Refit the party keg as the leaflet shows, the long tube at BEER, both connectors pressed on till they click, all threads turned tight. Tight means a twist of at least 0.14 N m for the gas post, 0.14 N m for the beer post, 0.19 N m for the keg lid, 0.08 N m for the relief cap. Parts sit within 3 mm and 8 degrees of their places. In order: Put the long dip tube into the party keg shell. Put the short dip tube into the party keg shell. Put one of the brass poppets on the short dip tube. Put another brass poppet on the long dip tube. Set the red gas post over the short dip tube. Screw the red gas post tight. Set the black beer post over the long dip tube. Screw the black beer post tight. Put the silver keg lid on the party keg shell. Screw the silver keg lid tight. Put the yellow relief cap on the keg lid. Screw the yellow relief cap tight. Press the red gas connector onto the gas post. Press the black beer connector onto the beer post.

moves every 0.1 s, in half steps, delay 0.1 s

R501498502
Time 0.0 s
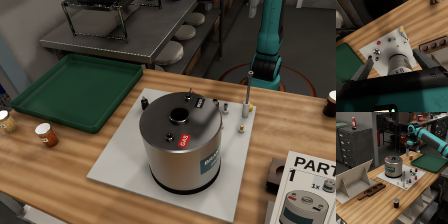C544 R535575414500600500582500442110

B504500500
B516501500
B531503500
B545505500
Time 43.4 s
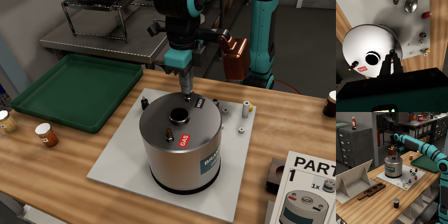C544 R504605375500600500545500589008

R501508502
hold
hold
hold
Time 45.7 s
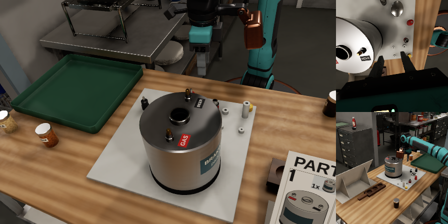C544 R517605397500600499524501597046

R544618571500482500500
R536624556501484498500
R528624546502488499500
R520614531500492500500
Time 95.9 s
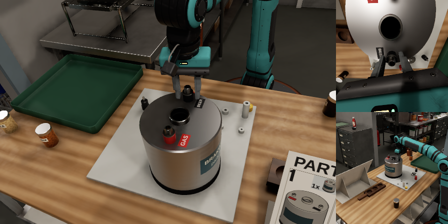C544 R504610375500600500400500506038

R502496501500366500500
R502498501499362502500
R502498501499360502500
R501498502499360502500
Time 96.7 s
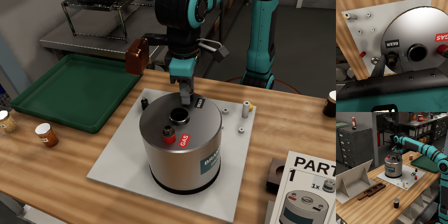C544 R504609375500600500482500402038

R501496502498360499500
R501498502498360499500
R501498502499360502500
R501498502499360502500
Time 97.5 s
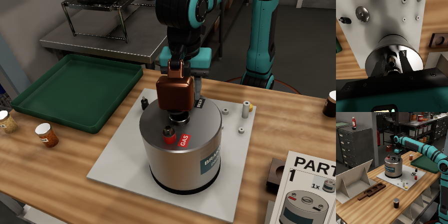C544 R504610375500600500600500496038

R501496502500360500500
R501498502500360500500
R501498502500360500500
R501498502500366500500
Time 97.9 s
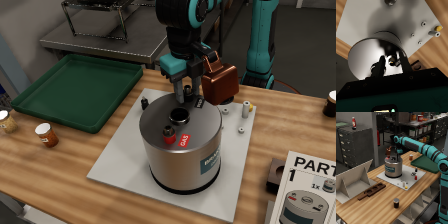C544 R504610375499600499572501569038

R501498502502390501500
R501496502502418499500
R502498501502454499500
R500498500500478500500
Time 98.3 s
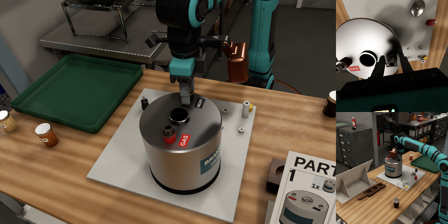C544 R504610375499600500524501597038

R500498500500494500500
R501496502500500500462
hold
R501498502
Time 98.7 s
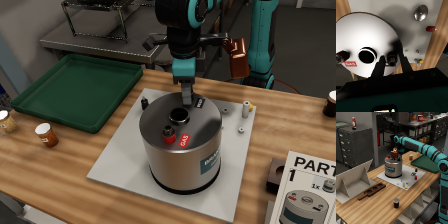C544 R504609375500600500514500599034

hold
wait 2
R501498502500528500500
R501498502500560500500
R501498502500596500500
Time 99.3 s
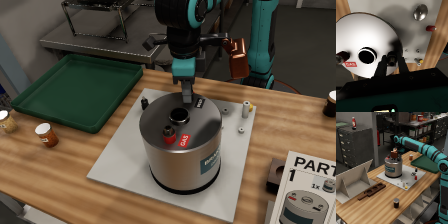C544 R504609375500600500517500599027

R501498502500620500500
R501498502500634500500
R501498502500638500500
R501498502500640500500
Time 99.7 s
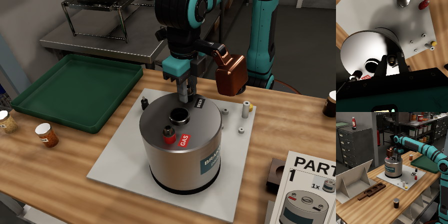C544 R504609375500600500578500563027

R501498502500640500500
R501498502500640500500
R501498502500640500500
R501498502500640500500
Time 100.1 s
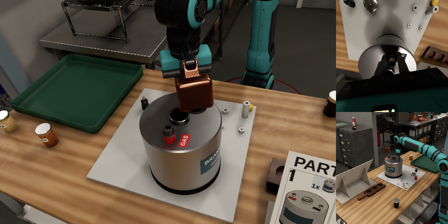C544 R504610375500600500600500498027

R501498502500640500500
R501498502500640500500
R501498502500640500500
R501498502500640500500
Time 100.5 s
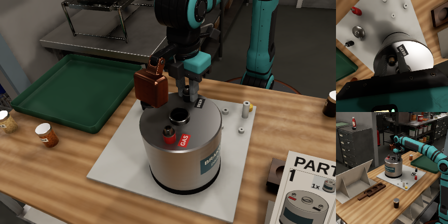C544 R504610375500600500561500420027

R501498502500640500500
R501498502500640500500
R501498502500640500500
R501498502500640500500
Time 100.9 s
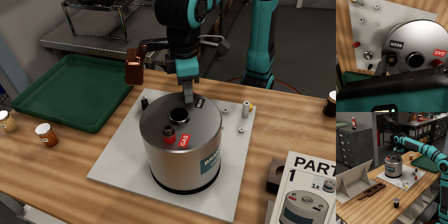C544 R504610375500600500495500400027

R501498502500640500500
R501498502500640500500
R501498502500640500500
R501498502500640500500
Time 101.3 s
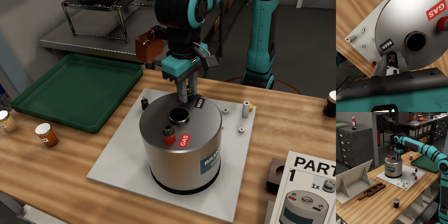C544 R504610375500600500419500442027

R501498502500636500500
R501498502500612500500
R501498502500582500511
R501498502500546500500
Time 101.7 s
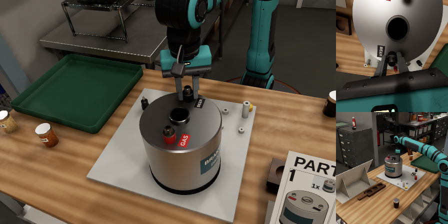C544 R504610375500600500400500505027

hold
R500498500
R500498500500496500500
R500498500500470500500
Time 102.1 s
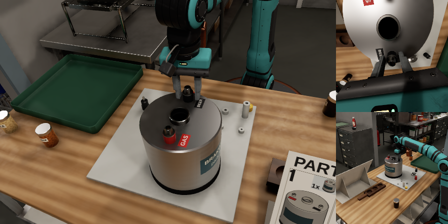C544 R504610375500600500403500525038

R501498502500440500500
R501498502500406500500
R501498502500382500500
R501498502500366500500
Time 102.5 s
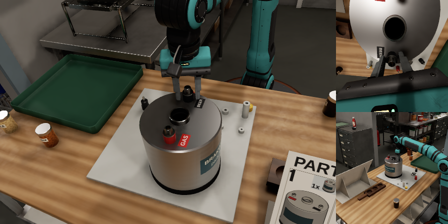C544 R504610375500600500401500490038

R502498501500362500500
R501498502499360502500
R501498502499360502500
R501496502499360502500
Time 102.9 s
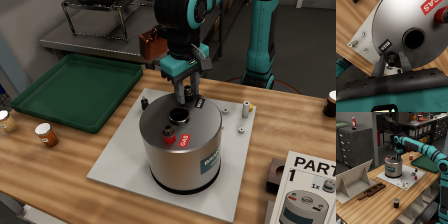C544 R504610375500600500429500429038

R502496501500360500500
R502498501500360500500
R501498502500360500500
R501498502498360499500
